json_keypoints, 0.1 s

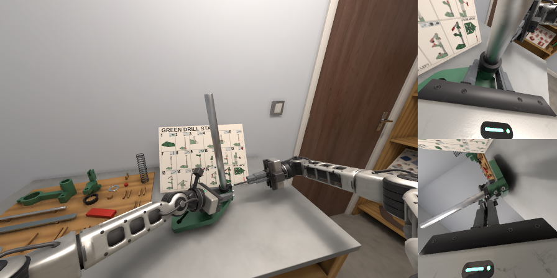R 448 -385 113, 27 95 -17, -29 -9 -95, 4. L 471 -286 73, 18 -93 -33, -97 -21 8, 37. Base. Head -27 21. Camera 124 -42 449, 83 -42 -35, -45 -89 0
{"right": {"points": [415.7, -499.1, 133.8, 451.9, -384.4, 124.7, 444.7, -386.6, 101.4]}, "left": {"points": [449.6, -174.5, 113.3, 443.2, -291.7, 75.4, 498.3, -279.6, 70.9]}, "base": [0.0, 0.0, 0.000], "head": [-0.469, 0.361]}

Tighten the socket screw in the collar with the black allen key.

{"right": {"points": [416.0, -498.6, 135.5, 447.8, -382.9, 125.5, 448.5, -386.6, 105.4]}, "left": {"points": [449.0, -173.8, 115.0, 460.1, -287.3, 76.4, 479.8, -283.1, 74.8]}}
